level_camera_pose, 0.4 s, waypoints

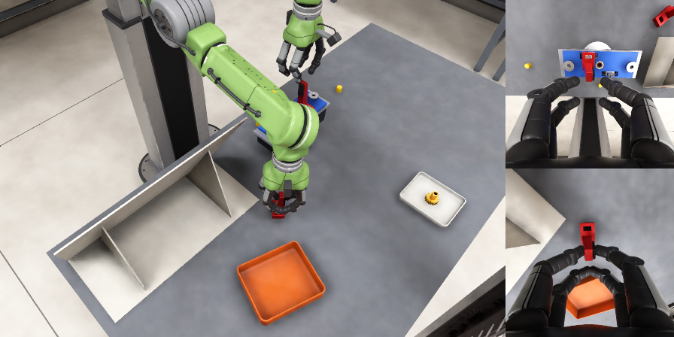R 70 746 470, 0 100 0, 100 0 1, 9, tips 19 -12 145, 18 13 146, -18 5 145, -18 -4 145. L 116 609 761, 0 100 0, -71 0 -71, 29, tips 18 23 147, 18 -23 147, -18 -23 146, -18 23 147. Base. Camera 828, 0 80 60, 100 -1 0
R517687367500600500600500501009t500500500i500500500m500500500r500500500 L529652440500600500429500429029t500500500i500500500m500500500r500500500 B500500500

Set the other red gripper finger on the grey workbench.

R517687367500600500600500501000t500533478i500454464m500457462r500542462 L529661440501600500430501429029i500499500
